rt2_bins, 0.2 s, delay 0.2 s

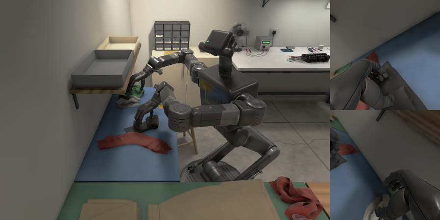R 430 -394 917, 34 7 -94, 92 19 34, 54, tips 15 12 125, 21 81 125, 4 81 125, -12 82 122, -28 83 109. L 448 -165 845, 11 0 -99, -99 5 -11, 45, tips 15 -15 124, 21 -75 126, 4 -75 126, -13 -76 122, -28 -77 110. Base. Camera 702 760 1538, -32 -77 -55, -92 39 0

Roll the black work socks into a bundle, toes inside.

0 128 128 128 128 128 128 111 128 128 128 128 128 128 128 128 128 128 128 128 128 128 128 114 127 133 128 132 119 123 128 128 128 128 128 128 128 128 128 128 127 128 128 127 128 128 128 128
